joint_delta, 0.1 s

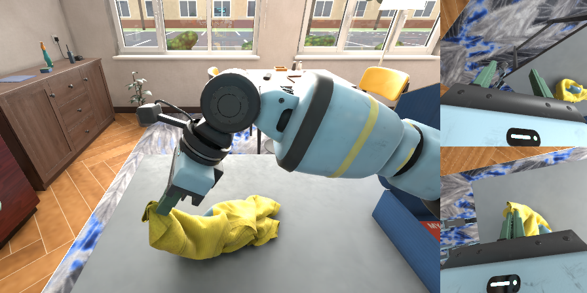R joints 126 14 -76 92 101 -74 -15, 487 91 179, -4 51 -86, 100 7 0, 2. L joints 139 70 -83 110 -77 109 -97, 447 382 199, -1 0 -100, 64 -76 -1, 70. Torso joints 304. Base. Head 0 32. Camera 235 0 447, 85 0 -52, 0 -100 0

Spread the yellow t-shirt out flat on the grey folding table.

R496460476493473504529498 L500503501497498502494500 B500500500 E500501
